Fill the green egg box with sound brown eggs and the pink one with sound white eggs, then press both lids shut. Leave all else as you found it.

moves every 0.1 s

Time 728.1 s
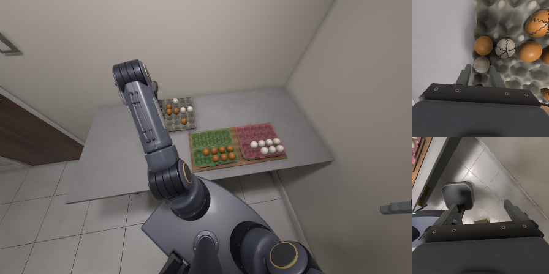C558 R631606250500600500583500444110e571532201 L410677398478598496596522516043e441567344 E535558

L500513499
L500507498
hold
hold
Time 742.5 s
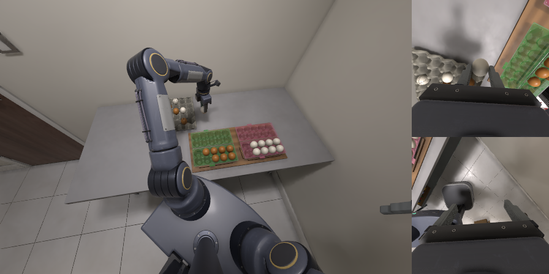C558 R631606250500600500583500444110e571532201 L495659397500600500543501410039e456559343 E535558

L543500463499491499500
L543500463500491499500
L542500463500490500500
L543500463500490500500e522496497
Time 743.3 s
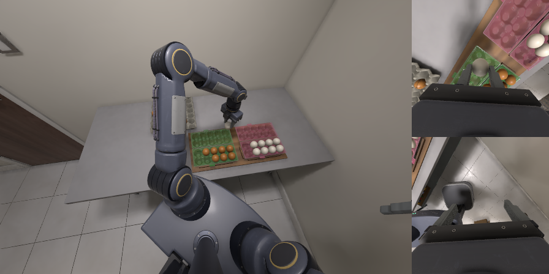C558 R631606250500600500583500444110e570532201 L531659368500600500566500425039e476553339 E535558

L543501462500490499500
L541501464500490500500
L539502466500490500500
L536505469500490500500
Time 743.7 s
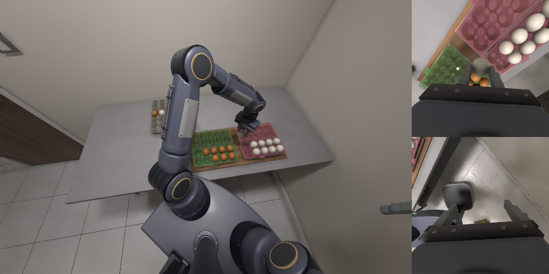C558 R631606250500600500583500444110e570532202 L549660354500600500576500435039e490553336 E535558

L526508477500492499500
L515510486
L506507494
L501502498500500500500
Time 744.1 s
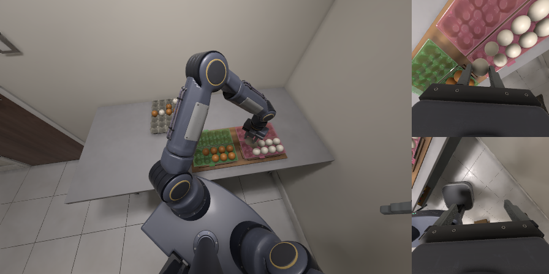C558 R631606250500600500583500444110e570532202 L557664347500600500581500441039e498555335 E535558

hold
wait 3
L498500500
hold
hold
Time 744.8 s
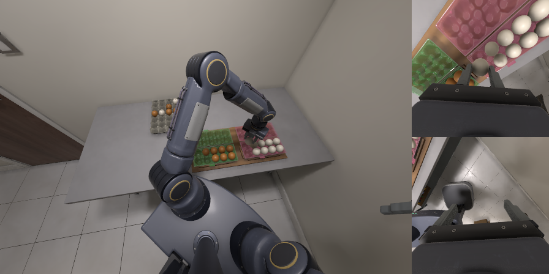C558 R631606250500600500583500444110e570532202 L557664347500600500581500441039e498555335 E535558

L498499500
hold
hold
L499507499
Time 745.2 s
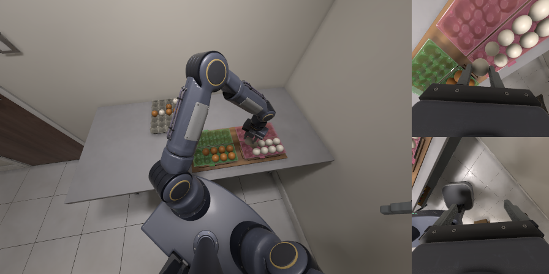C558 R631606250500600500583500444110e570532202 L557664347500600500581500441039e497555335 E535558

L499515500
L499525500500499500500e509514509
L499529500
L499527500
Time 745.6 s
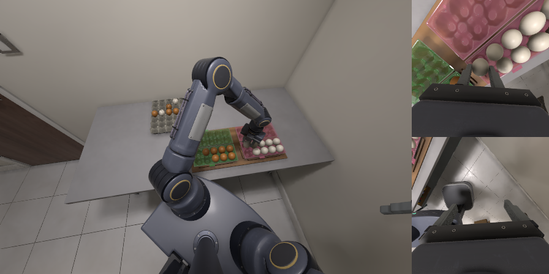C558 R631606250500600500583500444110e570532201 L557675347500600500581500442039e501560338 E535558

L499520500500500500504
L499510500
hold
L499499500
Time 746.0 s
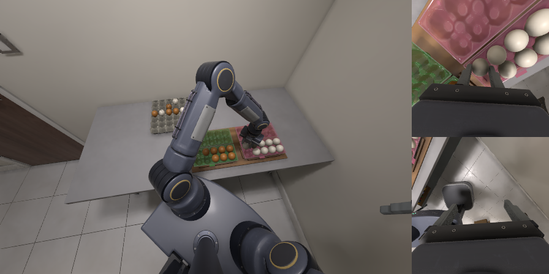C558 R630606250500600500583500444110e570532201 L557679348500600500581500442042e504564339 E535558

hold
hold
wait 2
L499491499
L497481500
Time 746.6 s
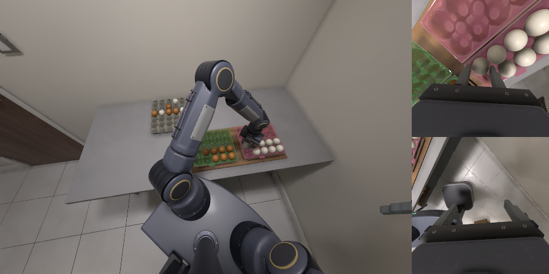C558 R630606250500600500583500444110e570532201 L557677347500600500581500442043e503563339 E535558

L489470506500498500500
L479466514500495501500
L468475523501491502500
L461487527501488504500
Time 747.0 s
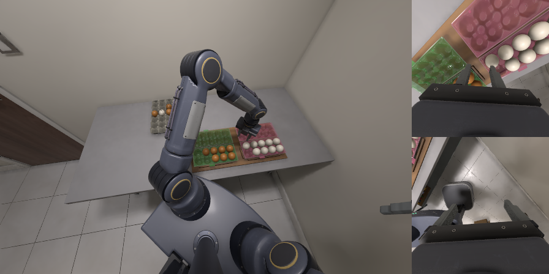C558 R631606250500600500583500444110e570532202 L547666354498600501586502449043e494555337 E535558

L455496531501487504500
L454498532501489503500
L453500533501490503500
L454500532500491503500e476501507
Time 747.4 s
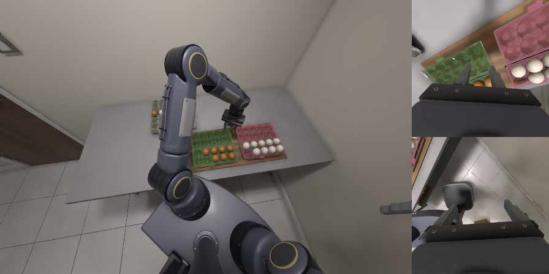C558 R631606250500600500583500444110e571532202 L528666367493600501593507464043e484553338 E535558

L454499533500491503500e476502507
L452499534501491503500e477502506
L452499533501491503500
L453500532501491503500
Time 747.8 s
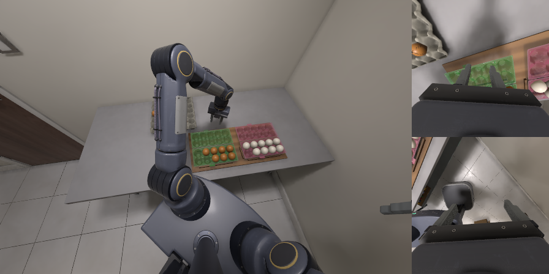C558 R631606250500600500583500444110e571532201 L509666381489599500597510476043e475554340 E535558

L454499533501490503500
L453499533501490503500
L454499532501491503500
L454500532501491503500
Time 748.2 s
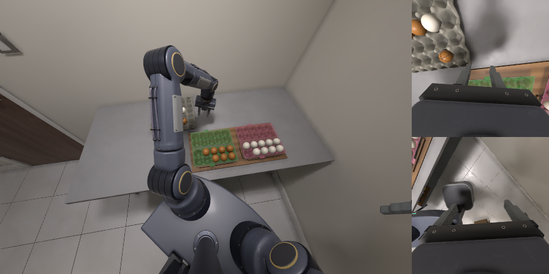C558 R631606250500600500583500444110e571532201 L490665394485599499598515489043e468557342 E535558

L454500532501491503500
L452499532501490503500
L454499532502490503500
L455500531502490503500
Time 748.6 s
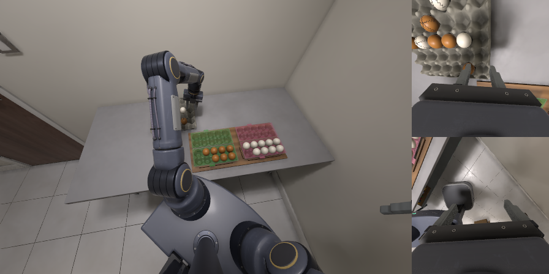C558 R631606250500600500583500444110e571532201 L470665408481598498598519504043e464562346 E535558

L457504529501490503500
L461508526501490503500e490525515
L474513517501493502500
L486514509501496501500
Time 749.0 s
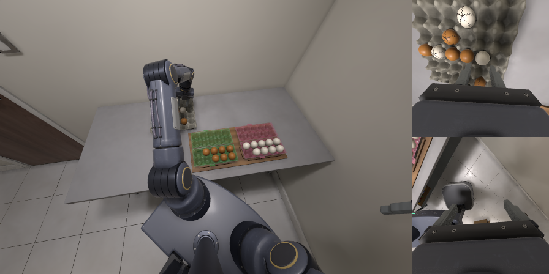C558 R631606250500600500583500444110e571532201 L457670417479598496596522516043e460571352 E535558

L494509504
hold
hold
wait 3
L501499498
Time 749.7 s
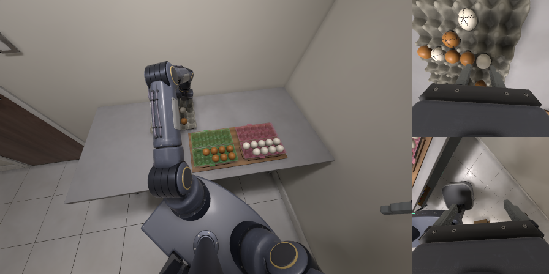C558 R631606250500600500583500444110e571532201 L456671418478598497596522516043e460573353 E535558

L502499498
hold
hold
hold
L498506500500499501500
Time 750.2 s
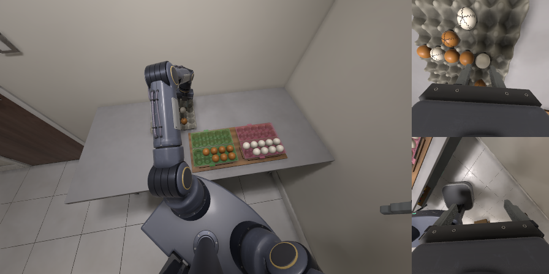C558 R631606250500600500583500444110e571532201 L456671417478598497596522516043e460573353 E535558

L497514501
L498519501
L499518500
L500513499
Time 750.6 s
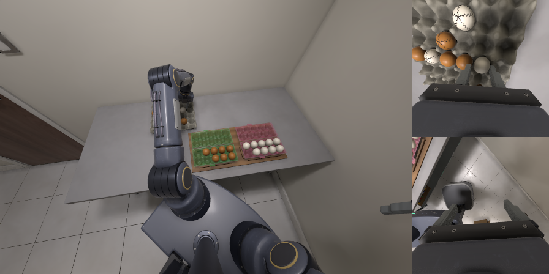C558 R631606250500600500583500444110e571532201 L456678418477597496596523517043e460578355 E535558

L500507499
L500502499
hold
hold
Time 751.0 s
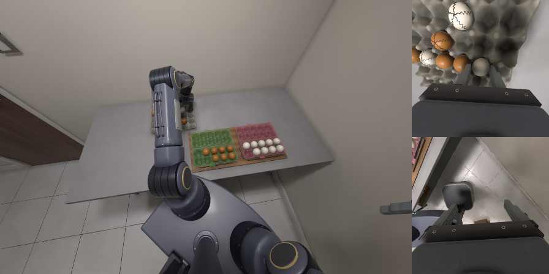C558 R631606250500600500583500444110e571532201 L456680418477597496596523517043e461579356 E535558

L499499499500500500497
hold
hold
hold
L500499499500500500497
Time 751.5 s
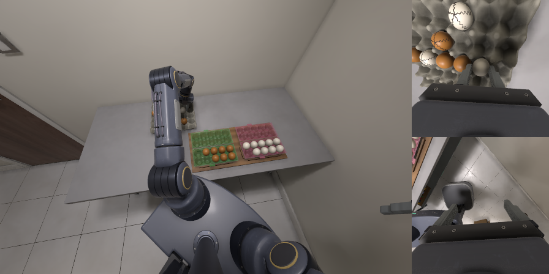C558 R631606250500600500583500444110e571532201 L456680418477597496596523517038e461579356 E535558

hold
L500499499500500500497
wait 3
L500497499
L500493499
L500485499
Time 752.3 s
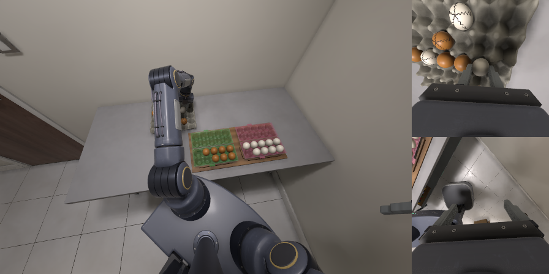C558 R631606250500600500583500444110e571532201 L456679418477597496596523517038e461578356 E535558

L500477499500501500500
L502463498500502500500
L506453495500504500500
L517456485500506500500
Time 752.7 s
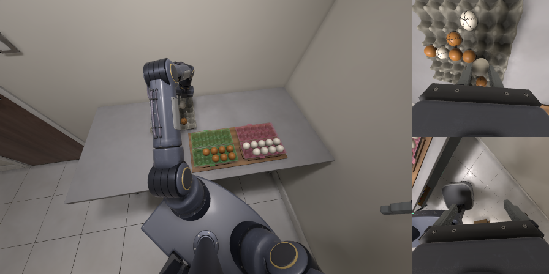C558 R631606250500600500583500444110e571532201 L457663417477597497596523513038e460570351 E535558

L528469475500508500500
L538484468500510500500
L542494464499511500500
L544499462499510500500
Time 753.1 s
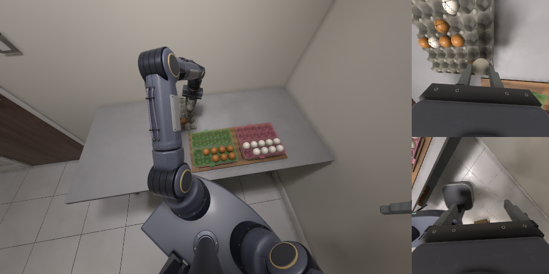C558 R631606250500600500583500444110e571532201 L473658404477597500597523499038e464558343 E535558

L544500463500509500500e510485487
L545500462500509500500
L545500462500509500500
L544500463500509500500
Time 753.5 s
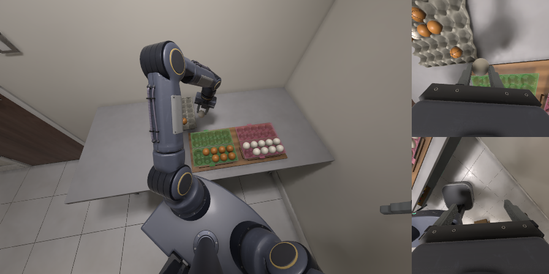C558 R631606250500600500583500444110e571532201 L492658389477597504596523487038e469552338 E535558

L544500462499509499500
L544500462499509499500
L544501463500509500500
L545501463500509500500
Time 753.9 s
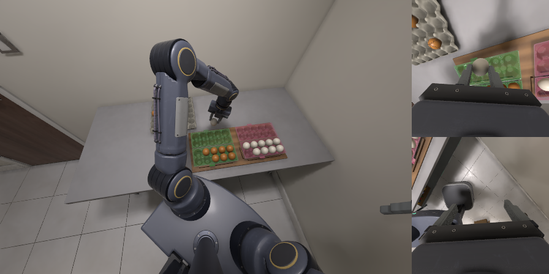C558 R631606250500600500583500444110e571532201 L511659374478597506594523474038e477549334 E535558

L544500463500509500500
L543500463500509500500
L543501462499509500500e524502496
L544501463499509499500e525504496
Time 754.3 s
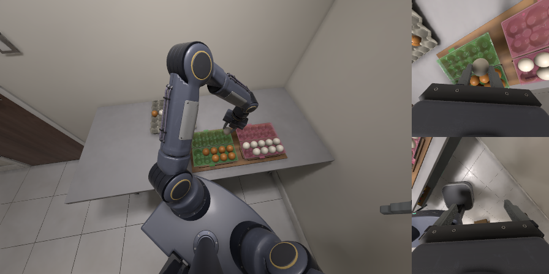C558 R631606250500600500583500444110e570532202 L529659359479597509590523462038e487549332 E535558

L543500464500509499500e527505494
L545500462500509500500
L544501462500509500500
L542503464500510499500
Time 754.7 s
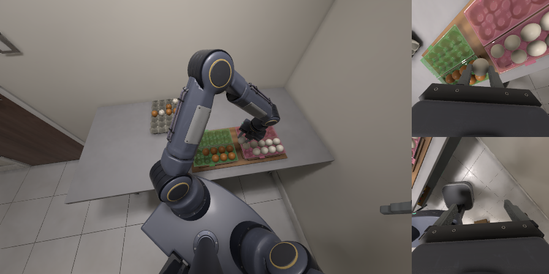C558 R631606250500600500583500444110e570532202 L548660344480597512584523451038e500551329 E535558

L537505469500510499500
L528508477500508499500
L516511485499504500500
L506508493
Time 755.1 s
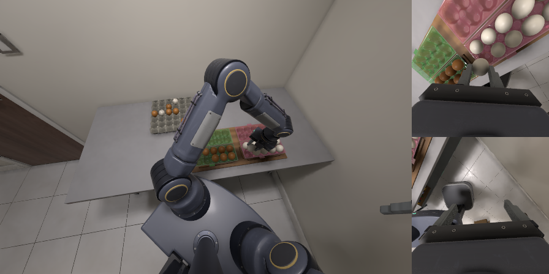C558 R631606250500600500583500444110e570532202 L559664336481597513579523443038e510555326 E535558

hold
L499499500
hold
L499499500
hold
L498499500
L497499500
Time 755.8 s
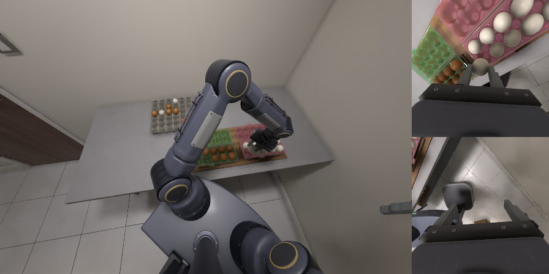C558 R631606250500600500583500444110e570532202 L559664336481597513579522443038e510555326 E535558

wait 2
L499500500
hold
L499503500
L499510500
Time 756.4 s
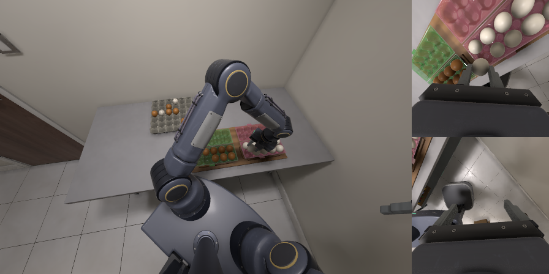C558 R631606250500600500583500444110e570532202 L559664336482597513579522443038e510555326 E535558

L499519500501500500500
L499528500
L499529499
L499525500e510515506
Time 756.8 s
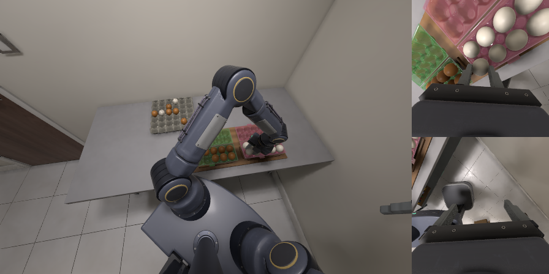C558 R631606250500600500583500444110e570532202 L559675336481597513579523443038e516561327 E535558

L499515500500500499506
hold
hold
hold
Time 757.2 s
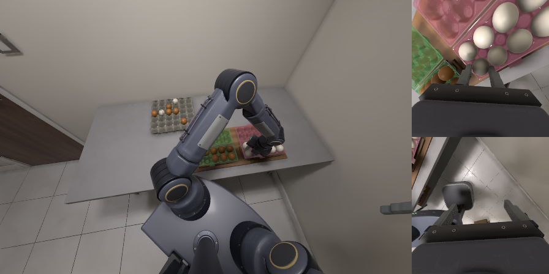C558 R630606250500600500583500444110e570532202 L559679336482597513579523443044e517563328 E535558

hold
hold
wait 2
L499490500
L497480501
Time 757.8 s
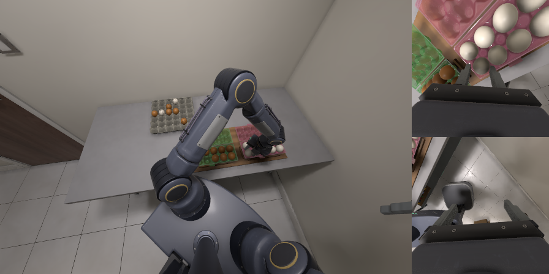C558 R630606250500600500583500444110e570532202 L559676336482597513579523443044e516562328 E535558

L488470508500498500500
L475468516500496500500
L464477524500492500500
L457489529500489500500
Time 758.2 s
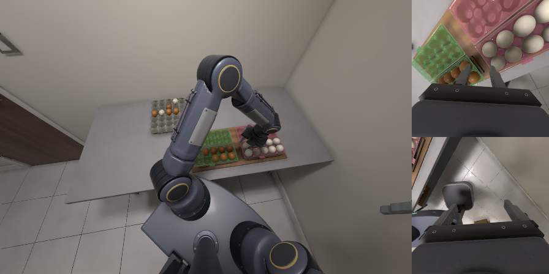C558 R631606250500600500583500444110e570532202 L548666343481597512583522450044e505554329 E535558

L454497532500489500500
L451499534500490500500
L452499533500491500500e468496512
L452499533500491500500
